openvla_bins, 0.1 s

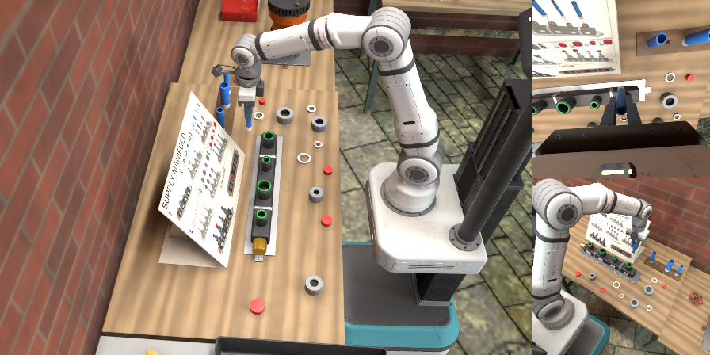R -52 -195 1536, -1 62 78, 7 -78 62, 15. Base. Camera 1276, 1 -63 -78

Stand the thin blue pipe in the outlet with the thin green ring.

137 138 116 128 128 128 22 128 128 128
